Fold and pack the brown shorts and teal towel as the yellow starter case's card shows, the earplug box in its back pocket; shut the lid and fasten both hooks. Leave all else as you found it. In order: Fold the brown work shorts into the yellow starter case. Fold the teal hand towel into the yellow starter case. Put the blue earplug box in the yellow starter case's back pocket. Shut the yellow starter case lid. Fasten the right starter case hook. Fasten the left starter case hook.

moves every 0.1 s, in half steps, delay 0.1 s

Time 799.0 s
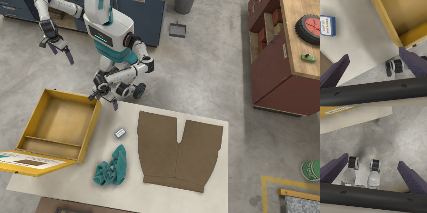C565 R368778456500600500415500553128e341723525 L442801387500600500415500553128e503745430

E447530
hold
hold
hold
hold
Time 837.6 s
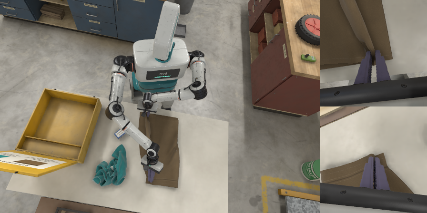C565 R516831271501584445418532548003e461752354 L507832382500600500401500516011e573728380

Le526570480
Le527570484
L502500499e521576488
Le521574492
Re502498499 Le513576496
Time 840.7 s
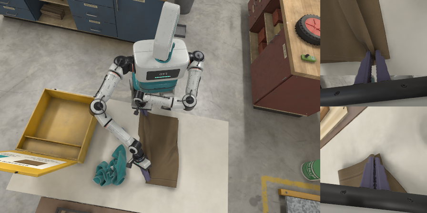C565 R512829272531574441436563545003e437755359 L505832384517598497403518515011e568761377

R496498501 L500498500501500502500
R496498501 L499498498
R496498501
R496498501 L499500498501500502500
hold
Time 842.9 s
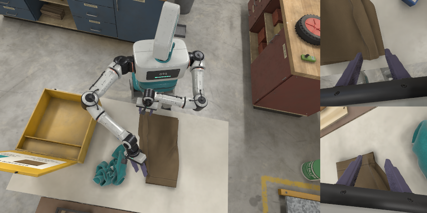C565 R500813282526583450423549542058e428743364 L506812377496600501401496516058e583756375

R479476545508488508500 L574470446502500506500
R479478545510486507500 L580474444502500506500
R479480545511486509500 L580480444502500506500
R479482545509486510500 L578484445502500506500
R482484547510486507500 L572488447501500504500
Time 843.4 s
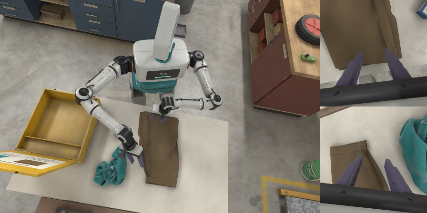C565 R494806294524589461415539535058e421739369 L527804362488599502402488516058e605756378

R484484546512488507500 L567490448501500502500
R484486546512488505500e487484514 L563494451501500502500
R484486548513488503500 L565494451499500502500
R486486547513490503500 L565494451499500502500
R486488547514490504500 L565496449501500502500
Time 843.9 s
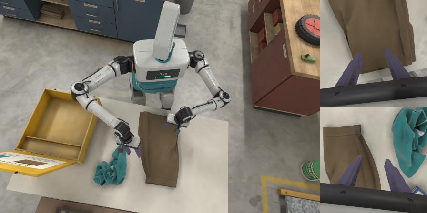C565 R489802307524593473409531527058e416736374 L546801348484599502403484516058e618756383

R487488549514488504500 L565496449501498502500
R487488551513488503500 L567496450501498502500
R487490551513490503500 L567496450499500502500e517490510
R489492549513490503500 L565496449499500502500
R492494546511490503500 L560498454
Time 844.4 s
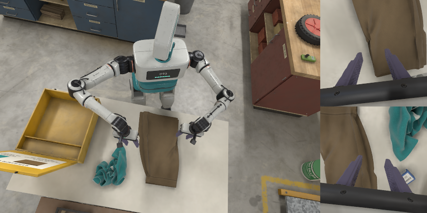C565 R486798321523596487405525521058e412735378 L564800334481598503403481516058e624755386

R492496540509490504500 L551500461501500502500
R494498531509492502500 L539500468
R498500521507496502500 L527500478
R499500511 L514500490
hold
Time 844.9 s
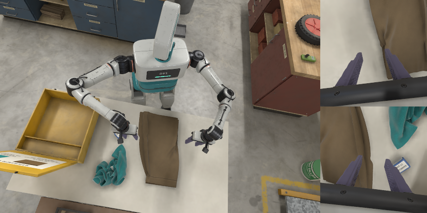C565 R484797331521598496404521516058e410735379 L577800324479598504404479516058e624754386

L500500500
hold
R500502500500500500540
R505502503500504500540
R511500503502508501540
R516500506502514501540
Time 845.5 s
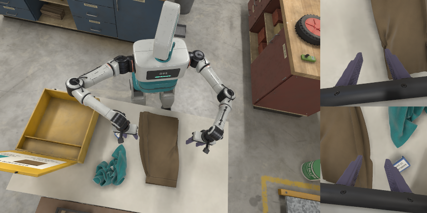C565 R484797331521598496404521517058e410735379 L578800324480598504403479516058e624754386

R521502509502522501540
R526504511503526503540
R530506512504528505523
R530508512503528503500e523482487
R528508513503528503500
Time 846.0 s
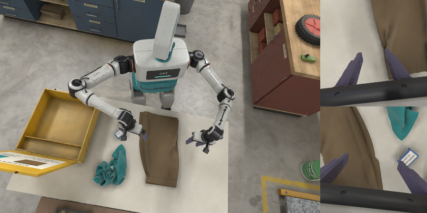C565 R491798334517599495409517537128e415733376 L578800324480598504403480516058e624754386

R527510513505528503500
R527514513505530503500
R527516513503530503500
R527516513503528503500 L500500500
R525518514505528503500
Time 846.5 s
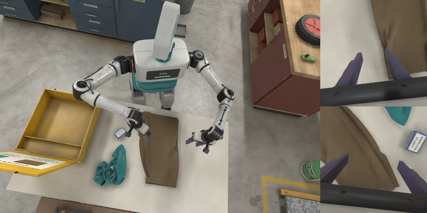C565 R498802338512599495423512562128e422729372 L578800324480598504403479516058e624754386

R525520514505528503500
R525522514503528503500
R523524514503530503500
R523526514503530503500e532492487
R523526514503528503500
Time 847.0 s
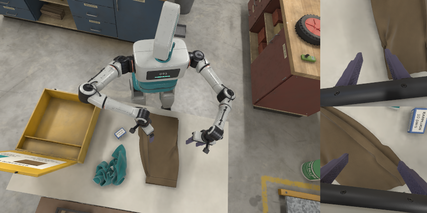C565 R505807342507600496443507582128e430728367 L578800324480598504403479516058e624754386

R523526514505528503500
R521530515505528503500
R521532515503528503500
R521534515503530503500
R519538515503530503500
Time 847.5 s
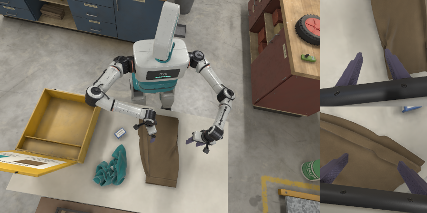C565 R511815346502600498467503594128e439728363 L578800324480598504403480516058e624754386

R518544514502528501500
R518554512502524499500
R513562511500522500500
R511552509500516500500e522516490
R508536506500510500500
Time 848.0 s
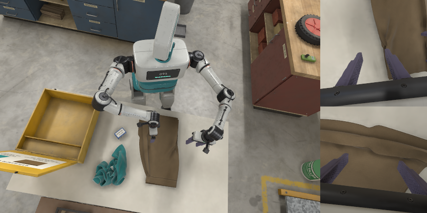C565 R516829349500600500493500600128e447733359 L578800324480598504403480516058e624754386

R503518503
hold
hold
hold
R498500501
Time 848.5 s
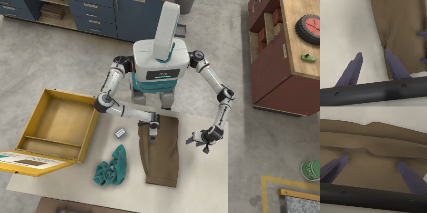C565 R517834350500600500497500600128e449735358 L578800324480598504403479516058e624754386

R494500502
R488500503500502500500
R485500504
R483500507
R479500508
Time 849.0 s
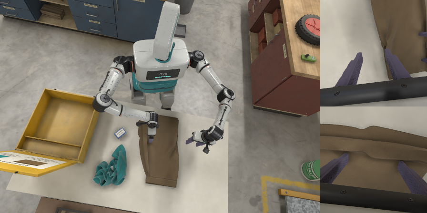C565 R514834351500600500498500600128e447735359 L578800324480598504403479516058e624754386

R477500508
R477500508
R479500508
R479500508
R479500508
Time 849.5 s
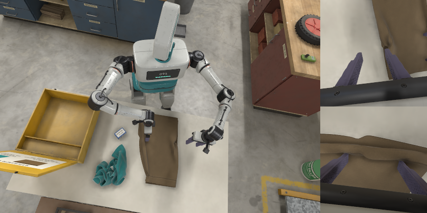C565 R508834353500600500498500600128e441734361 L578800324480598504403479516058e624754386

R479500508
R479500506
R479500508
R479500508
R483500505
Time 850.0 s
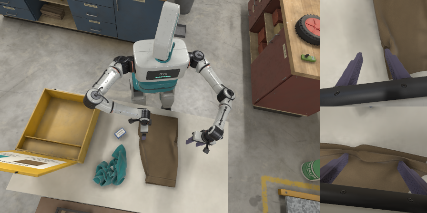C565 R502834355500600500498500600128e435734363 L578800324480598504403479516058e624754386

R487500504
R490500503
hold
hold
hold
R495502504
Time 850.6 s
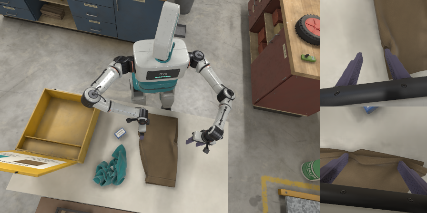C565 R500834356500600500498500600128e432734364 L578800324480598504403479516058e624754386

R488502508
R482500509
R479498508e482494511
R480492502e485488513
R483482499e481490514
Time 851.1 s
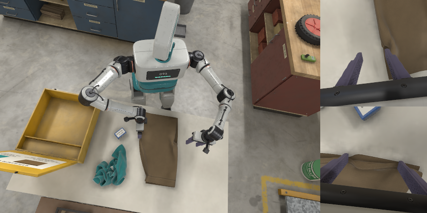C565 R495834358500600500498500600128e429734366 L578800324480598504403479516058e624754386

R488472495500502500500
R493468491
R495470489501504502500
R498474486502506501500
R500474484502506499500
